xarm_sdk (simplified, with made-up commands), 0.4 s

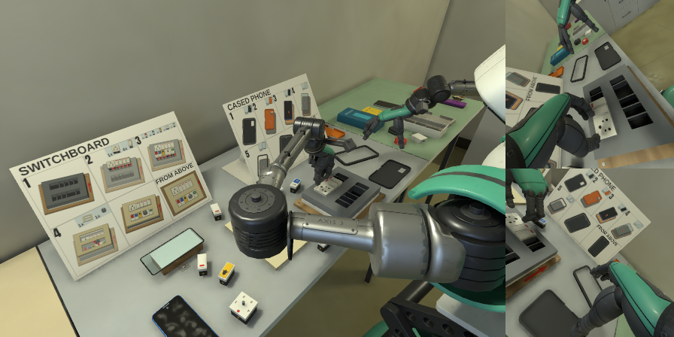R 471 -248 124, 0 0 -100, 94 34 0, 96, tips 15 -12 123, 21 106 124, 4 106 125, -13 107 122, -28 104 102. L 482 34 88, -4 8 -100, -33 94 9, 35, tips 16 -24 123, 23 -73 125, 6 -74 124, -10 -40 64, -21 -39 57. Camera 17 612 633, 67 -47 -58, -59 -81 -2
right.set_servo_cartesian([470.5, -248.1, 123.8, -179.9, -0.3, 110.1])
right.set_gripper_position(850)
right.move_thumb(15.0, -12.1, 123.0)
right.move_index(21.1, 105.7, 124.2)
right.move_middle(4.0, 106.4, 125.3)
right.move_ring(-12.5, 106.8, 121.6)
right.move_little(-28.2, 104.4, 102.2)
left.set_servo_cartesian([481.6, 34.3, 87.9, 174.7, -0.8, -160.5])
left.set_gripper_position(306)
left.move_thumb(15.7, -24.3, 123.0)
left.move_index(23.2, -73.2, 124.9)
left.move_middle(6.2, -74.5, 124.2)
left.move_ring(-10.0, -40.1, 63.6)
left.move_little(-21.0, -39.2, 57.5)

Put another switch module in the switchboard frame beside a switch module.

right.set_servo_cartesian([469.6, -247.4, 124.3, -180.0, -0.2, 110.1])
right.move_thumb(14.9, -12.0, 123.1)
right.move_index(21.1, 105.6, 124.3)
right.move_middle(3.9, 106.3, 125.3)
right.move_ring(-12.6, 106.7, 121.6)
right.move_little(-28.2, 104.3, 102.2)
left.set_servo_cartesian([514.2, 108.9, 92.8, 175.8, -0.6, -124.6])
left.set_gripper_position(428)
left.move_thumb(14.7, -14.8, 124.0)
left.move_index(23.5, -78.2, 125.2)
left.move_middle(6.2, -78.5, 125.2)
left.move_ring(-10.0, -40.1, 65.6)
left.move_little(-21.0, -39.2, 59.6)
